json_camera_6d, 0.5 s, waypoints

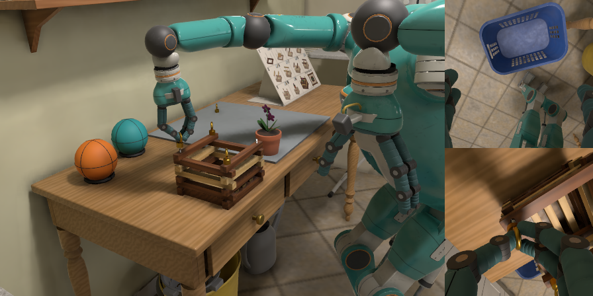R -106 -33 989, 13 88 46, 87 -32 37, 0, tips 0 -6 144, 12 6 145, -12 6 146. L 217 54 606, 5 92 39, -62 -28 73, 126, tips 0 75 145, 12 -74 147, -12 -74 147. Base. Camera 514, -5 -92 -39
{"right": {"position": [-0.106, -0.033, 0.989], "rotation": [-0.472, -0.351, 0.809, 0.872, -0.324, 0.368], "gripper": 0.000, "thumb": [0.000, -0.006, 0.144], "index": [0.012, 0.006, 0.145], "middle": [-0.012, 0.006, 0.146]}, "left": {"position": [0.217, 0.054, 0.606], "rotation": [-0.785, 0.275, -0.555, -0.618, -0.280, 0.735], "gripper": 0.126, "thumb": [0.000, 0.075, 0.145], "index": [0.012, -0.074, 0.147], "middle": [-0.012, -0.074, 0.147]}, "base": [0.000, 0.000, 0.000]}

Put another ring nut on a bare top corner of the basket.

{"right": {"position": [-0.108, -0.028, 0.996], "rotation": [-0.474, -0.365, 0.801, 0.863, -0.370, 0.342], "gripper": 0.000, "thumb": [0.000, 0.011, 0.135], "index": [0.012, -0.011, 0.136], "middle": [-0.012, -0.012, 0.136]}, "left": {"position": [0.217, 0.054, 0.606], "rotation": [-0.785, 0.275, -0.555, -0.618, -0.281, 0.734], "gripper": 0.126, "thumb": [0.000, 0.075, 0.145], "index": [0.012, -0.074, 0.147], "middle": [-0.012, -0.074, 0.147]}, "base": [0.000, 0.000, 0.000]}
